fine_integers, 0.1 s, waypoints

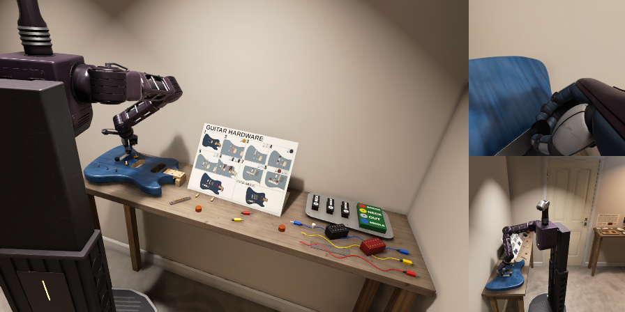R 474 -35 84, 0 1 -100, 99 12 0, 13, tips 12 25 104, 20 51 105, 5 51 105, -8 35 48, -18 35 43. Base. Camera -690 -499 657, 90 -4 -44, -1 -100 7
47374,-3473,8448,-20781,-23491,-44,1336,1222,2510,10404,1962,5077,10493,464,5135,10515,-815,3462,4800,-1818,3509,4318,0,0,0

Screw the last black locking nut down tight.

47405,-3480,8416,-27614,-14893,19,0,1421,3594,10102,1865,4578,10332,458,4712,10312,-816,3536,4727,-1778,3421,4369,-9,-22,-3
